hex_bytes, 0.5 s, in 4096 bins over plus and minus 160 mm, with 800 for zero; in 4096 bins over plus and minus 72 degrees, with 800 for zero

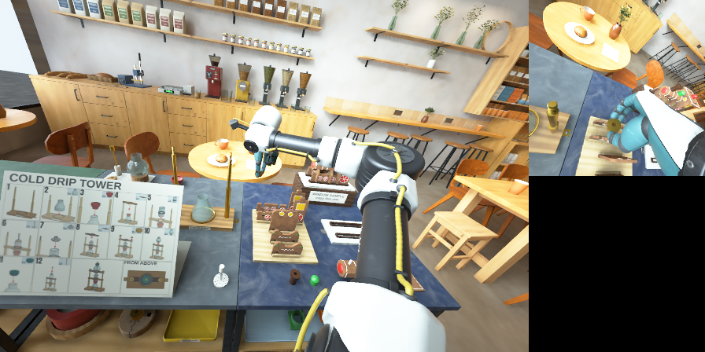R 27 323 628, -3 100 -8, 23 9 97, 22, tips 14 28 124, 23 65 125, 6 65 125, -10 43 56, -22 42 51. Base. Head -57 23. Camera 1323, 7 47 88, 99 -14 0

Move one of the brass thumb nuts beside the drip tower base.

7B96D58CB8A66E861DED6800800800800800800800800800800800800800800800800800800800800
